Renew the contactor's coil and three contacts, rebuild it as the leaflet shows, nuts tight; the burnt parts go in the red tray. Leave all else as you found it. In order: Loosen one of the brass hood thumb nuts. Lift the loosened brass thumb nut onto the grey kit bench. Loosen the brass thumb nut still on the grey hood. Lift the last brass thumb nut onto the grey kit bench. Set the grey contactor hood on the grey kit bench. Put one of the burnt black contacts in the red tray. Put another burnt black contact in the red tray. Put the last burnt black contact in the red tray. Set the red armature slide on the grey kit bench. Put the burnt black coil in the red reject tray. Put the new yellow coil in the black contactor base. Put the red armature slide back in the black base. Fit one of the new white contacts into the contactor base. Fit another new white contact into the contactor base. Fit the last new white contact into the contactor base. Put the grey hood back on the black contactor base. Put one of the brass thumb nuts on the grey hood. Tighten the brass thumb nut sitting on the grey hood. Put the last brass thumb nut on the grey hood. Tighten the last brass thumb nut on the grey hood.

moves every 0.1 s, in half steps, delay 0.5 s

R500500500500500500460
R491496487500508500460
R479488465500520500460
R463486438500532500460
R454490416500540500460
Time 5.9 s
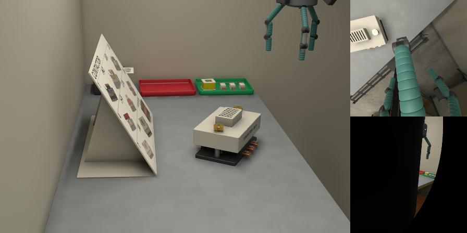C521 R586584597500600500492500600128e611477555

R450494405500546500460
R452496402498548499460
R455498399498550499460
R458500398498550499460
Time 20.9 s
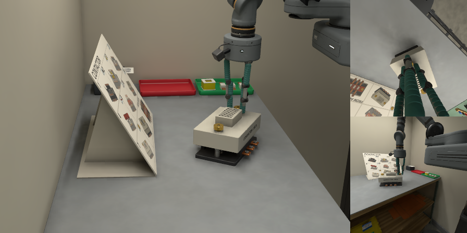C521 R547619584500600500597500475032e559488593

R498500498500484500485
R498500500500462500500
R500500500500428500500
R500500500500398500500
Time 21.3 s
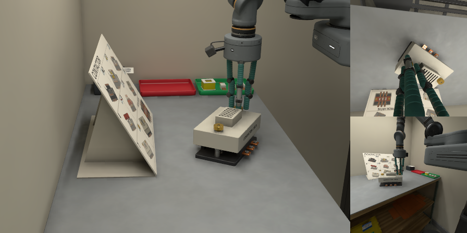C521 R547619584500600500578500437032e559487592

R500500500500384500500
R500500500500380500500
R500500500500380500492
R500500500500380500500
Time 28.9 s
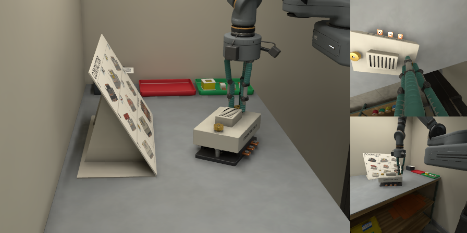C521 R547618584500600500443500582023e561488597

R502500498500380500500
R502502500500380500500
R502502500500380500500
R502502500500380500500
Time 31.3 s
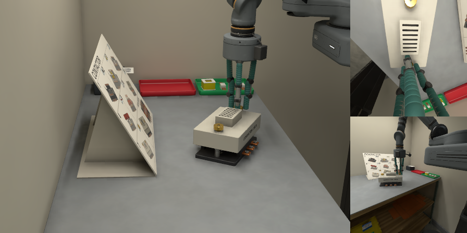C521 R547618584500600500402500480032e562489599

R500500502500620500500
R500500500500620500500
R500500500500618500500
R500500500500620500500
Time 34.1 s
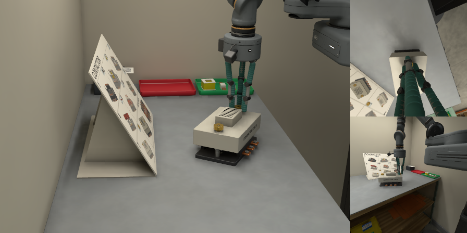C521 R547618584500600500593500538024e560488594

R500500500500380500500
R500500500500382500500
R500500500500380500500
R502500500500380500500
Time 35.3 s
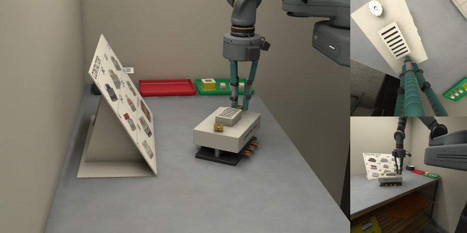C521 R547618584500600500400500506023e562489599

R500498500500382500500
R500498500500388500500
R498498500500430500500
R498498500500474500500
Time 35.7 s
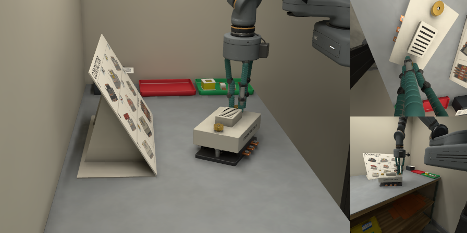C521 R547618584500600500433500426023e563490600

hold
hold
R498498500500516500510
R498498500500538500508
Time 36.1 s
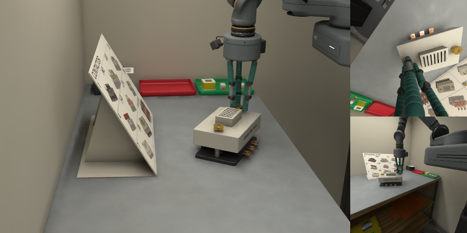C521 R547618584500600500509500400023e563490600

R500498500500572500500
R500500500500600500500
R500502500500614500500
R500500500500618500500
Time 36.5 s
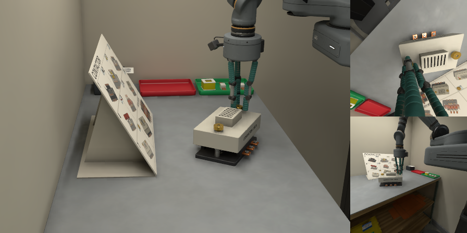C521 R547618584500600500512500401023e563490600

R500500500500620500500
R502500500500618500500
R502500500500616498500
R500500500500616498500e498500502
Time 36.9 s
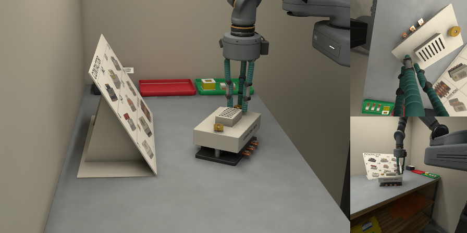C521 R547618584500600500455500411032e563490600

R500500500500618500500
R500500500500618500500
R500500500500616500500
R500500500500618500500
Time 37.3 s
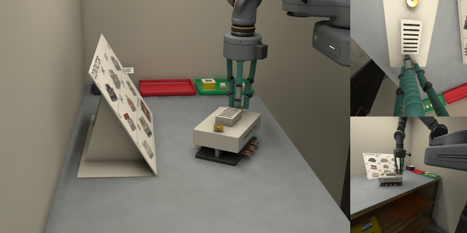C521 R547618584500600500402500478032e562489599

R500500500500616500500
R500500500500616500500
R500500500500616500500
R500500500500616500500e498502496
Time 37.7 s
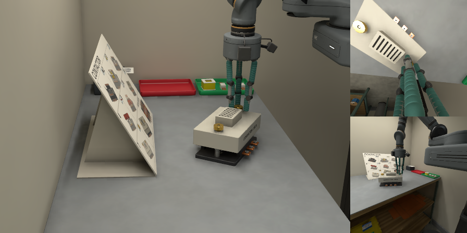C521 R547618584500600499421500561032e562489598

R500500500500618500500
R500500502500618500500
R500500500500618500500
R500500498500616500500
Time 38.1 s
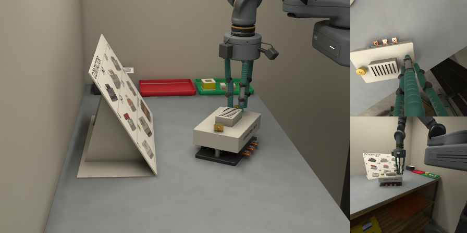C521 R547618584500600500496500600032e561488597

R500500500500616500500
R500500502500618500500
R500500500500618500500
R500500500500608500500e500500496
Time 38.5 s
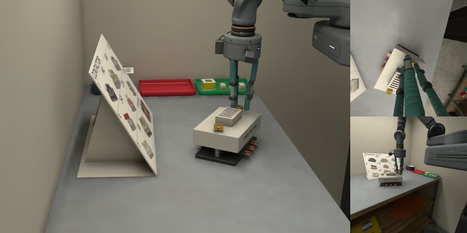C521 R547618584500600500575500566032e560488596

R500500500502568500500
R500500500502524500500
R500500500500504500500
hold
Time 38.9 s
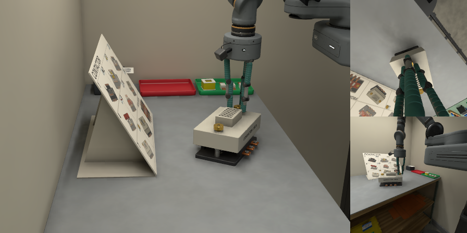C521 R547618584500600500599500485032e560487594

hold
R500500500500484500485
R500500500500462500500
R498500500500428500500
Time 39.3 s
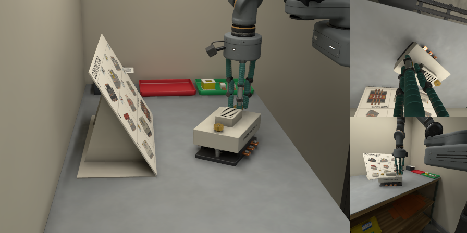C521 R547618584500600500584500446032e560487593

R498500500500400500500
R500500500500386500500
R500500500500382500500
R500500500500384500492
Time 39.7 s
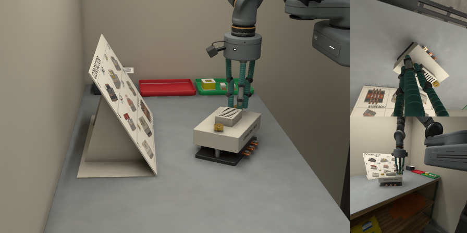C521 R547618584500600500588500453029e560487593

R500500500500384500500
R500500500500382500500
R500500502500382500500
R500500502500382500500
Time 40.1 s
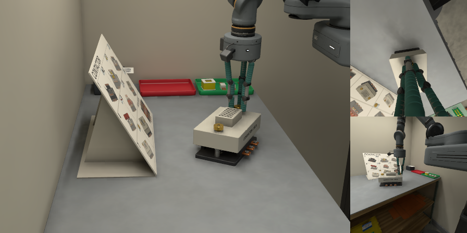C521 R547618584500600500597500526024e560487594

R500500502500382500500
R500500500500384500500
R500500500500384500500
R500500500500382500500
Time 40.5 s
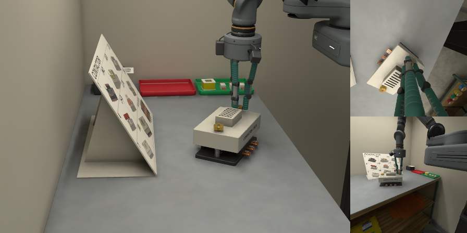C521 R547618584500600500542500591023e561488595

R498500500500382500500
R498500500500384500500
R498500500500384500500
R498500500500382500500
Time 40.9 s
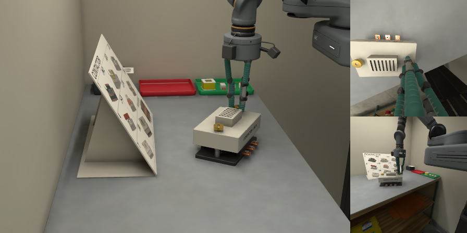C521 R547618584500600500457500590023e561488597

R498500500500382500500
R498500500500382500500
R500500500500382500500
R500500500500382500500
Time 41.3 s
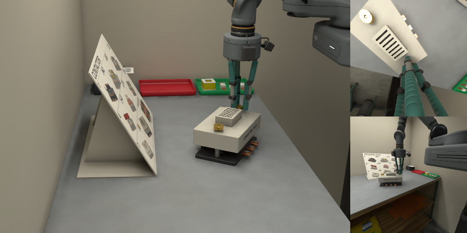C521 R547618584500600500403500525023e562489598

R500500498500384500500
R500500500500384500500
R500500500498392500500
R500496500498432500500
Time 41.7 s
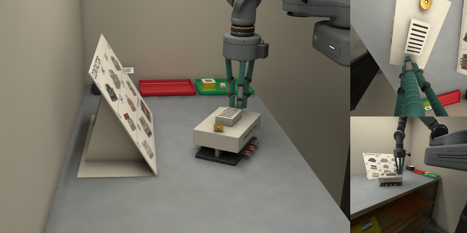C521 R547618584501600500419501441023e562489599

R500492500500474500500
R500492500
hold
hold
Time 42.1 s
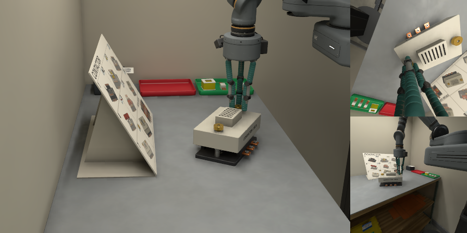C521 R547618584500600501493501400023e563490600

hold
R500482500500506500500
R502464496500518500500
R514454482500550500500
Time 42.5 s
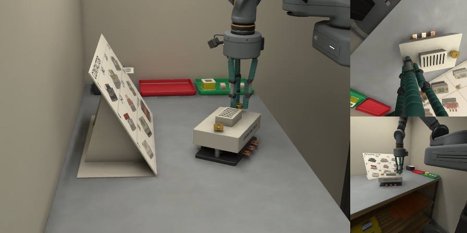C521 R547617584500600500513500401023e564489601

R527454463500582500500
R541472445500598500500
R551490431500606498500
R555500425500606498500
R553502423500608498500
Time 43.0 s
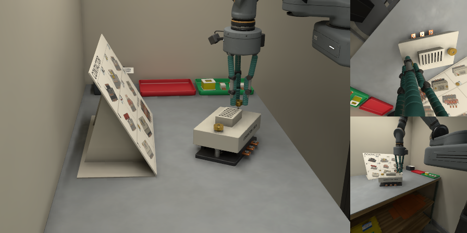C521 R547613583500600500507500400023e566486603

R551516429500608500500
R549532435500608500500e519524438
R539554447498606500500
R527572459496606500500
